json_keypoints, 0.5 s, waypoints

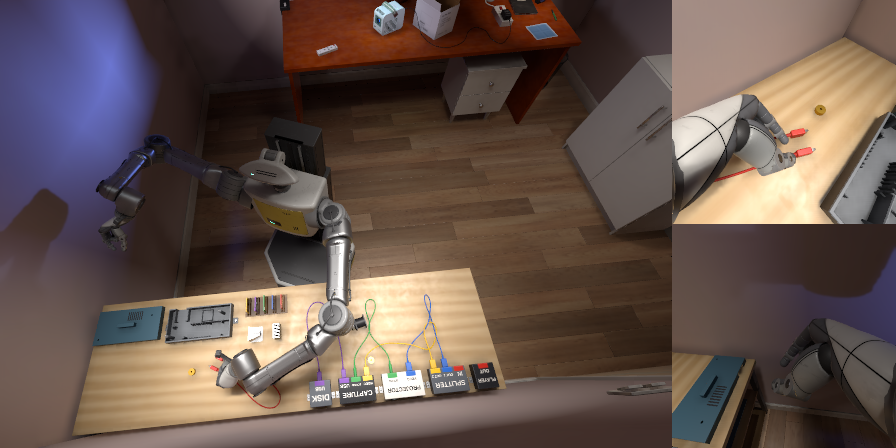R 472 -541 244, 55 15 -82, 25 -97 0, 12, tips 15 31 134, 16 71 136, 7 47 80, -11 44 71. L 723 -13 53, -30 -56 -77, -94 6 33, 7, tips 16 -34 134, 16 -68 135, 7 -47 80, -11 -44 71. Base. Camera 616 452 1335, -42 -18 -89, -33 94 -3
{"right": {"points": [405.8, -558.4, 342.3, 467.6, -525.2, 243.7, 475.8, -556.2, 243.6], "thumb": [15.3, 30.7, 134.3], "index": [16.1, 70.9, 135.6], "middle": [6.7, 46.9, 80.1], "ring": [-10.7, 43.6, 71.2]}, "left": {"points": [758.7, 53.8, 146.1, 709.8, -12.5, 57.8, 735.4, -14.0, 48.9], "thumb": [15.8, -33.7, 134.2], "index": [16.5, -67.5, 135.4], "middle": [7.2, -46.5, 80.3], "ring": [-10.9, -43.7, 71.3]}, "base": [0.0, 0.0, 0.000]}

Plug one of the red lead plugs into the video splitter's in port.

{"right": {"points": [406.0, -558.5, 342.2, 467.8, -525.5, 243.5, 475.9, -556.1, 243.4], "thumb": [15.4, 30.8, 134.3], "index": [15.9, 70.6, 135.6], "middle": [6.7, 46.8, 79.9], "ring": [-10.7, 43.7, 70.6]}, "left": {"points": [759.3, 42.7, 141.9, 711.3, -23.6, 53.0, 737.2, -25.1, 44.4], "thumb": [15.8, -33.6, 134.3], "index": [16.2, -67.8, 135.4], "middle": [7.1, -45.9, 79.8], "ring": [-10.9, -43.1, 71.9]}}
